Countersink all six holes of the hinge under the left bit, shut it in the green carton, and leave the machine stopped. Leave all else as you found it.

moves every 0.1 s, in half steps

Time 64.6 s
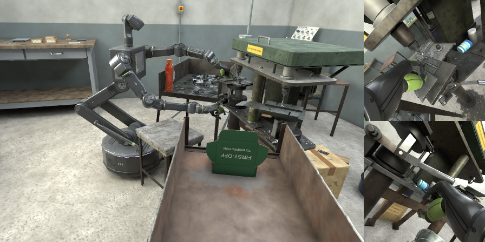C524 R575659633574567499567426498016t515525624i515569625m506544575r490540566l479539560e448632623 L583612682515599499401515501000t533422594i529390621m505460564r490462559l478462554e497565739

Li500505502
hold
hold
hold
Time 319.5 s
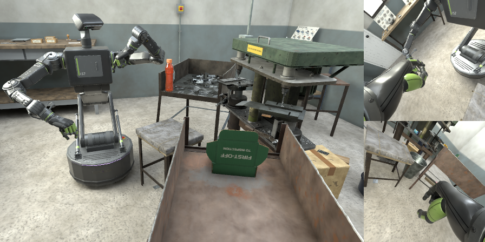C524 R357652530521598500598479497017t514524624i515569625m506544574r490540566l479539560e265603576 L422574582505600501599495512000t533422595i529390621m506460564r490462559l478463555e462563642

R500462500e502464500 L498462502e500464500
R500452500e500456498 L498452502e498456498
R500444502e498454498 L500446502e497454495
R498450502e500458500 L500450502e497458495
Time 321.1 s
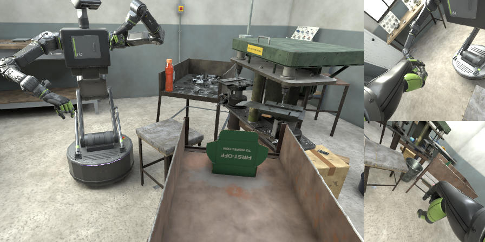C524 R357622530521598500598479497017t514524624i515569625m506544574r490540566l479539560e265572576 L422544582505600501599495512000t533422595i529390621m506460564r490462559l478463555e462532642

hold
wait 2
L498500502
L496506499
L494514499502500498500
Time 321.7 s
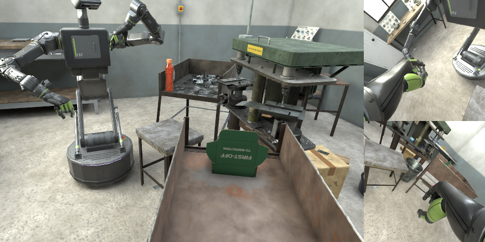C524 R357621530521598499598479497017t514524624i515569625m506544574r490540566l479539560e265572576 L421544582505600501599495512000t533422595i529390621m506460564r490462559l478463555e462533642

L494522499504498499500e496516487
L490528498504498499500e498524489
L488534498506498499500e496528487
L487540496506498499500e495530485
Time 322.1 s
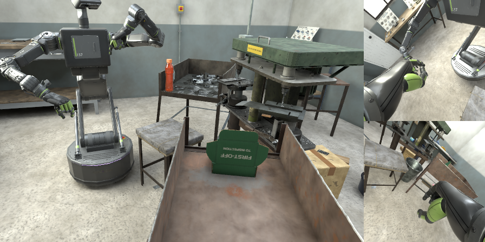C524 R357621530521598499598479497017t514524624i515569625m506544574r490540566l479539560e265572576 L420551581506600505599493513000t533422595i529390621m506460564r490462559l478463555e462537640

L484548497506498499500e496538489
L482552499506498499500e496542487
Re502500498 L482560501508498499500e492548488
L478564500508496499500e492554490
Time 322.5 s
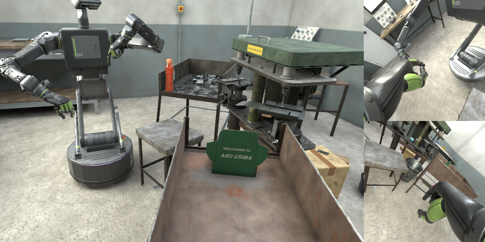C524 R357621530521598499598479497017t514524624i515569625m506544574r490540566l479539560e265572576 L416563581507599510599492514000t533422595i529390621m506460564r490462559l478463555e461546638

L475570502508494499500e489560492
L473572505508494499500e489564496
L470576509508494501500e486570500
L469578513508492501500e483574503
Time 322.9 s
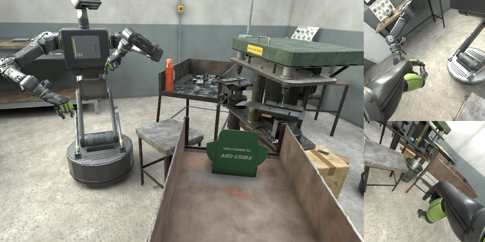C524 R357622530521598499598479497017t514524624i515569625m506544574r490540566l479539560e265572576 L411579582506598517598491518000t533422595i529390621m506460564r490462559l478463555e458560637

L469578517508492501500e482574509
L466582520508490503500e478578512
L466580522510488504500e476580520
L463580528510486504500e471580525
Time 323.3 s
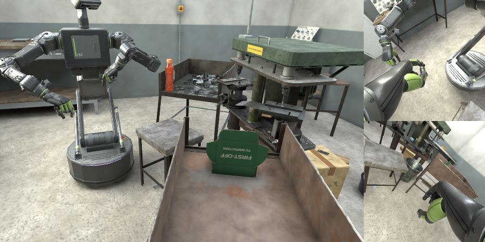C524 R357621530521598499598479497017t514524624i515569625m506544574r490540566l479539560e265572576 L404597586503597524596491525000t533422595i529390621m506460564r490462559l478463555e454577640

L462580532508484503500e470582533
L464576534507482505500e467580541
L465576541509480506500e463580548
L466572543509476506500e460574556
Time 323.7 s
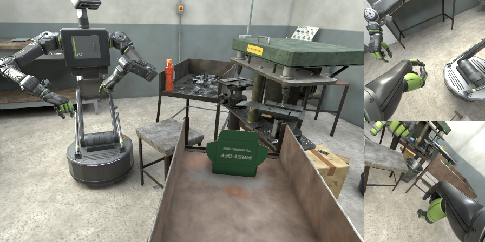C524 R357621530521598499598479497017t514524624i515569625m506544574r490540566l479539560e265572576 L396614593495595531592492537000t533422595i529390621m506460564r490462559l478463555e447594649

L465570547511474506500e457572563
L469566549511472504500e456566567
L473562552511472504500e455558573
L476560555512470502500e452552579
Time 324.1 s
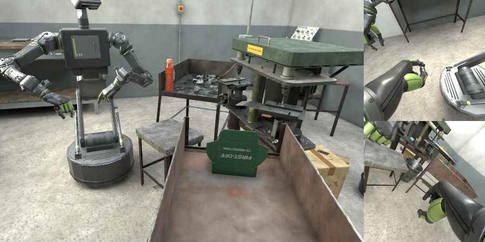C524 R357621530521598500598479497017t514524624i515569625m506544574r490540566l479539560e265572576 L389629604485592537583491555000t533422595i529390621m506460564r490462559l478463555e438609664

L480556557514468500500e449544583
L484554558514464500500e446536588
L489552553512460500500e448528590
L494550548513456498500e446520588
